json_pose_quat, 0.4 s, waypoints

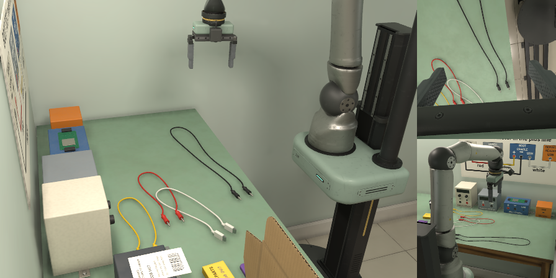R 425 -119 305, 1 1 -100, -99 12 -1, 110. Base. Camera 874 1076 743, -31 -82 -48, -94 33 4
{"arm": {"position": [0.425, -0.119, 0.305], "rotation": [0.010, -0.663, 0.749, 0.000], "gripper": 0.110}, "base": [0.000, 0.000, 0.000]}

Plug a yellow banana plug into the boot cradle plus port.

{"arm": {"position": [0.435, -0.104, 0.300], "rotation": [0.004, -0.712, 0.703, -0.005], "gripper": 0.074}}
